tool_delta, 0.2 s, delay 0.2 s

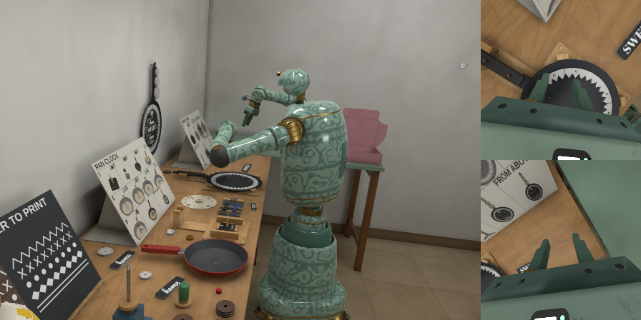R 66 415 2244, -30 94 15, 45 0 89, 44. L -54 548 1810, -10 93 35, 96 0 27, 44. Base. Camera 631, 2 28 96, 100 -8 0

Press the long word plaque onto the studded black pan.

R500500500500500500500 L563580522492497519500 B500500500
